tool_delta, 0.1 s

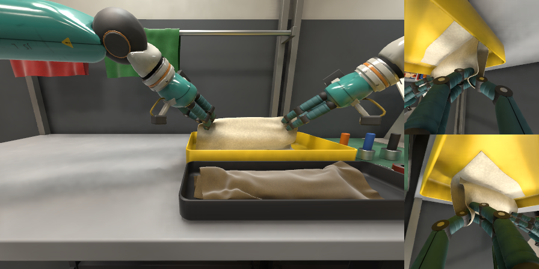R 233 50 374, -55 62 56, -72 0 -70, 0, tips 0 -3 145, 12 4 148, -12 4 147. L 10 49 374, 56 62 55, -70 0 72, 0, tips 0 4 145, 12 -3 147, -12 -4 147. Base. Head 0 13. Camera 134, 0 22 98, 100 0 0

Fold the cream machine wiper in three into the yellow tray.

R511511494500503500500t500519489i500483491m500484492 L511489494500504500500t500482490i500514493m500517491 B500500500 E500501
